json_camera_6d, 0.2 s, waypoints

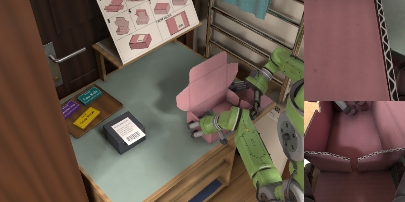R 344 15 1536, -69 73 1, -58 -56 59, 126, tips 18 -81 142, 18 82 142, -18 81 143, -18 -81 143. L 171 94 1479, -45 13 88, -78 43 -46, 8, tips 19 18 129, 18 -6 126, -18 -6 126, -18 16 129. Base. Camera 1140, -4 -71 -71
{"right": {"position": [0.344, 0.015, 1.536], "rotation": [-0.434, -0.396, -0.809, -0.584, -0.561, 0.588], "gripper": 0.126, "thumb": [0.018, -0.081, 0.142], "index": [0.018, 0.082, 0.142], "middle": [-0.018, 0.081, 0.143], "ring": [-0.018, -0.081, 0.143]}, "left": {"position": [0.171, 0.094, 1.479], "rotation": [0.438, 0.894, 0.094, -0.779, 0.430, -0.457], "gripper": 0.008, "thumb": [0.019, 0.018, 0.129], "index": [0.018, -0.006, 0.126], "middle": [-0.018, -0.006, 0.126], "ring": [-0.018, 0.016, 0.129]}, "base": [0.000, 0.000, 0.000]}

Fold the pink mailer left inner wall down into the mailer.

{"right": {"position": [0.343, 0.015, 1.536], "rotation": [-0.436, -0.396, -0.808, -0.583, -0.559, 0.589], "gripper": 0.126, "thumb": [0.019, -0.081, 0.143], "index": [0.018, 0.082, 0.142], "middle": [-0.018, 0.078, 0.144], "ring": [-0.018, -0.078, 0.144]}, "left": {"position": [0.173, 0.106, 1.490], "rotation": [0.435, 0.896, 0.085, -0.783, 0.424, -0.455], "gripper": 0.007, "thumb": [0.019, 0.019, 0.128], "index": [0.018, -0.004, 0.126], "middle": [-0.018, -0.005, 0.126], "ring": [-0.018, 0.007, 0.126]}, "base": [0.000, 0.000, 0.000]}
